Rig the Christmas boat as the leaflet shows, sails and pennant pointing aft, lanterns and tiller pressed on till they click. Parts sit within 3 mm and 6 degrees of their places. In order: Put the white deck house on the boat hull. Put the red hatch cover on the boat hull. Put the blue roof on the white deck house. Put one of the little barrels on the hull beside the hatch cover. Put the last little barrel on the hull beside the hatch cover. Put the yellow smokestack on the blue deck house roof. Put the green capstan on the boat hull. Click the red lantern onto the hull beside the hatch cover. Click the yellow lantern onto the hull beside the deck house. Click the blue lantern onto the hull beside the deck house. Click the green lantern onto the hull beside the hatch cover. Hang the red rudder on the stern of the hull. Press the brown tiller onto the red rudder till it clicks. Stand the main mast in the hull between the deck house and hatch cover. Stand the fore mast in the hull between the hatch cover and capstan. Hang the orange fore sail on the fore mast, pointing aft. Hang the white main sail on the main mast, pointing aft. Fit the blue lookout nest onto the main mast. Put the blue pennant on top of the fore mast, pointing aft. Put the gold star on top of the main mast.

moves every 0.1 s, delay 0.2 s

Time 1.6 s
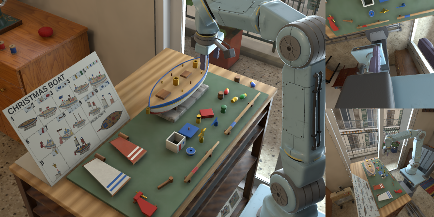C541 R533676502500600500557500582072e580613437

hold
R497507499
R493518498
R487532497
R482544496
R479552495
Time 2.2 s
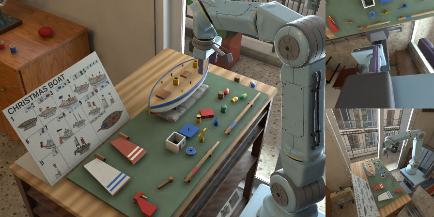C541 R531682502500600500557500582072e580613438

R478557494500500500492
R478557493
R478557494
R477558494
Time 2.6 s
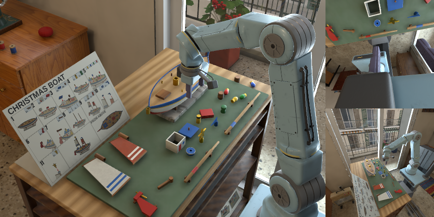C541 R522705499500600499557501582064e573616445

R477558494
R479556494501501500500
R484552496
R490542498
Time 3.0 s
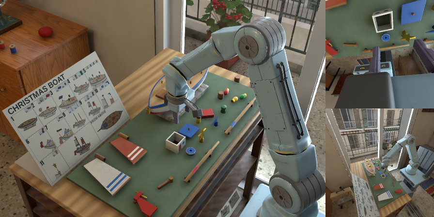C541 R512731496500600499557500582064e561624456

R496532499
R499519499
hold
hold
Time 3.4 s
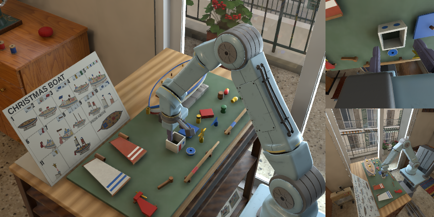C541 R509748495500600500558500582064e550633464

hold
R500500500
R500502500
R500509500
R500516500499500500500
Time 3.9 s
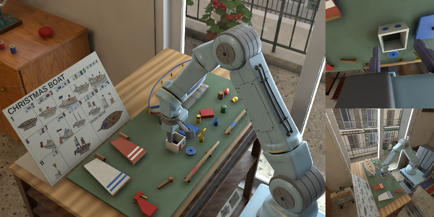C541 R509749495500600500558500582064e549634465

R500518500
R501516500
R501512500
R501507501
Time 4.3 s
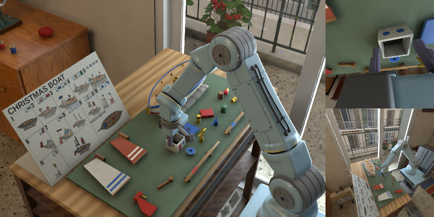C541 R509754495500600499558501582064e547637467

R501503501
hold
hold
R500500500500500500480
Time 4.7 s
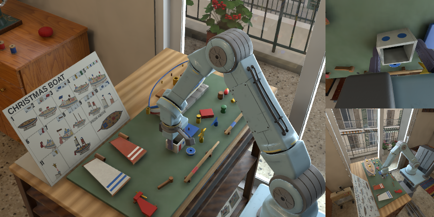C541 R509758495500600499558501582064e546639469

hold
hold
hold
hold
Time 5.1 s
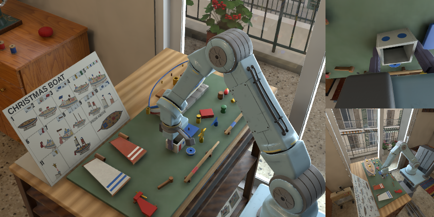C541 R509758495500600499558501582056e546639469

hold
R500488501
R499474503
R497460511
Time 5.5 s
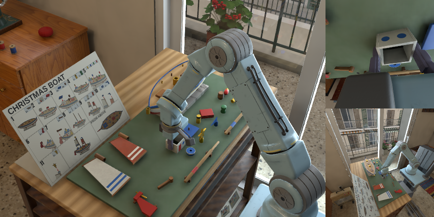C541 R509758495500600499558501582055e546639469

R495452521
R493451529
R491455535
R489464541
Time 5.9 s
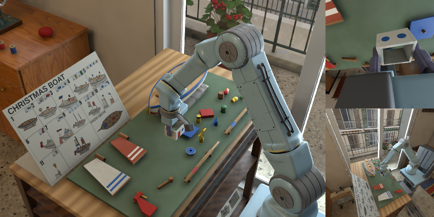C541 R508742500500600499558501582055e552632465

R489474545
R487485550
R486494553
R489501545
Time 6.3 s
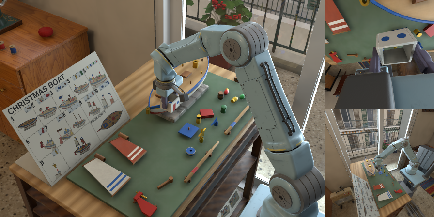C541 R503725517500600499557501582055e554634468

R492505534
R495511517
R498516505
R500511501
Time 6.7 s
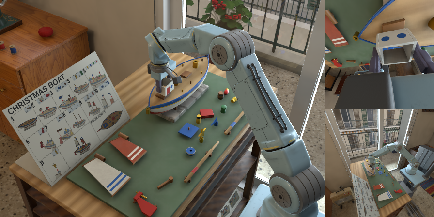C541 R498724537500600499557501582055e549646480

R500504500
hold
hold
hold
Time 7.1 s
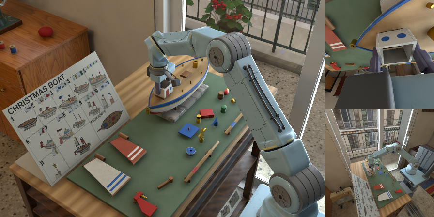C541 R498729538500600499558501582055e548648482

R500501500
R500503500500500499500
R500505500
R500505500
R500505500
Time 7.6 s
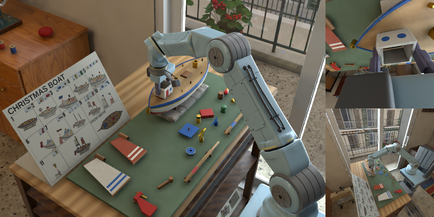C541 R498729538500600499557500582055e548648482

R500505500
hold
R500501500
hold
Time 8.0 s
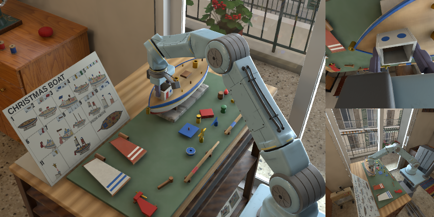C541 R498732538501600499558500582055e547649482

hold
R500501500500500500510
R500500500500500500508
R499500499
R499499498
hold
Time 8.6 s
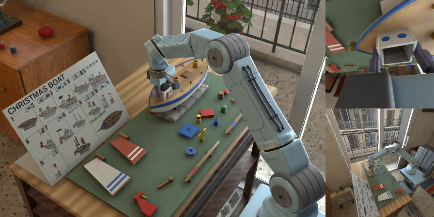C541 R498732538500600499557500582062e547649482

hold
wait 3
R500498500
R500492500e502492502
R500483500e502483502
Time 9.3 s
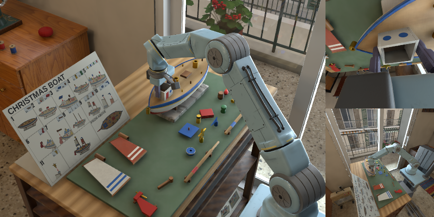C541 R497732538501600499558500582063e547649482

R500477500e501478501
R500475500e501478500
R500477501e500479500
R500483501e499481501
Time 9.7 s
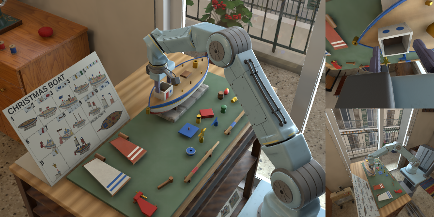C541 R497725537501600499558500582063e548642482

R500491500e499487501
hold
hold
hold
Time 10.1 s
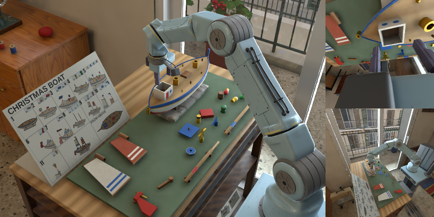C541 R497717538501600499557500582063e548635482

hold
hold
B500495500
B500484500
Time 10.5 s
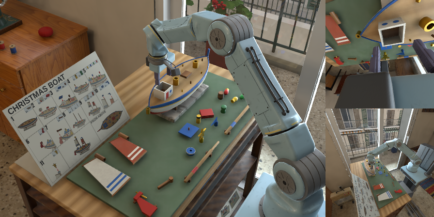C541 R497717538501600499558500582063e548635482

B500470500
B500457500
B499448500
B499443500
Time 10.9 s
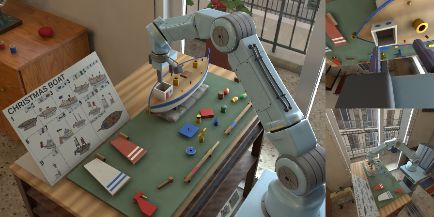C541 R501717543501600499557500582063e551635488

B500443500
B500447500
B500455500
B500465500
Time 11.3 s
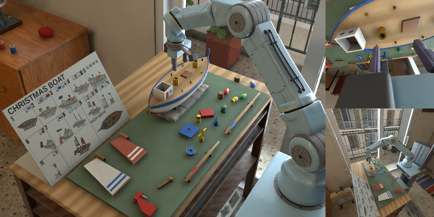C541 R515717563501600499558500582063e566635507

B500478500
hold
hold
hold
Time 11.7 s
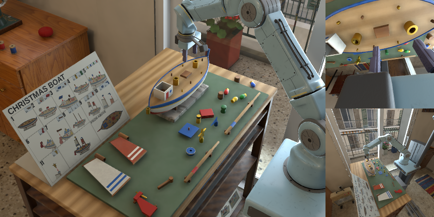C541 R525717576500600499558501582063e575635521

hold
hold
hold
R509501493500497500500
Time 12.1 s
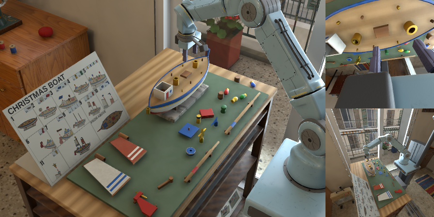C541 R524717576501600499558500582063e575635520

R519502485500494500500
R527506477500490500500
R530512471500486500500
R530519467500482500500
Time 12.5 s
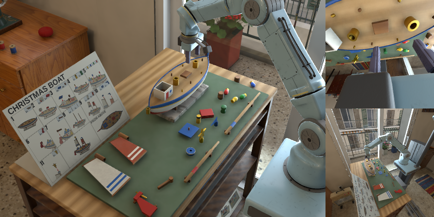C541 R528718573501600499554500584063e578631519

R528523466500480500485
R523528466499479500500
R519532465499479500500
R514534467500480500500
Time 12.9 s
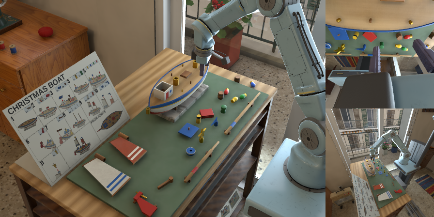C541 R541725559501600500531500595063e586623514

R508534469500482500500
R501534474500485500500
R495533482500488500500
R495530491500491500500
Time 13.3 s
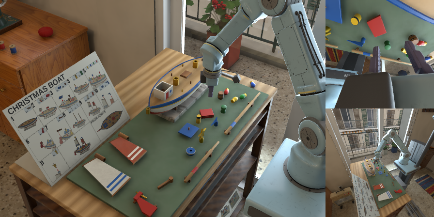C541 R548740544500600500500500600048e586623515

R498524497500495500500
R500514499500498500500
hold
hold
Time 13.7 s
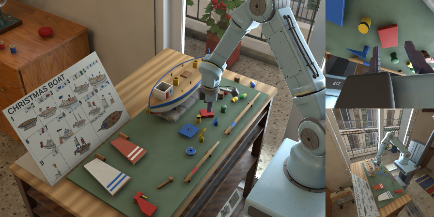C541 R546753539500600500486501599048e579630519

hold
R499510500500500501500
R499520500
R500518501
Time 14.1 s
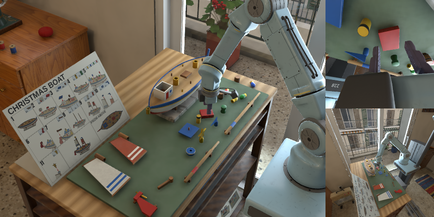C541 R546754539500600500486500599048e578631519

R500509502
hold
hold
R500500500500500500480
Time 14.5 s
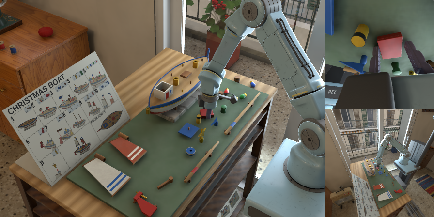C541 R546761540500600499486501599048e576635522

R500500500
hold
hold
hold
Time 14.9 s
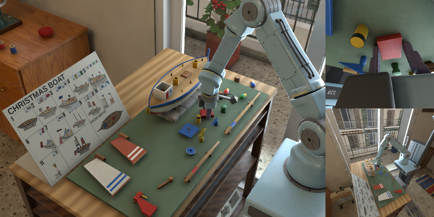C541 R546761540500600499486500599040e576636522

hold
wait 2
R500489501500503500500
R499478501500506500500
R499472502500513500500
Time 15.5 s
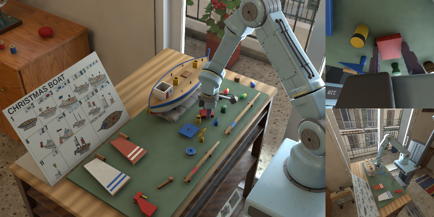C541 R546761540500600499486501599039e576636522

R498471505500521500500
R495470508500527500500
R494470510500529500500
R493472511500530499500
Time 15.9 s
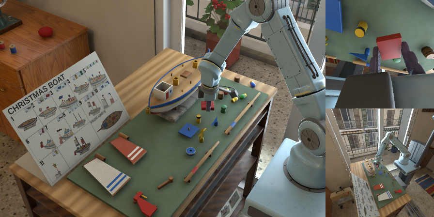C541 R545750541499600500506500600039e580628517

R493474512499530499500
R491476513500531500500
R491478515500531500500
R489481517500531500500
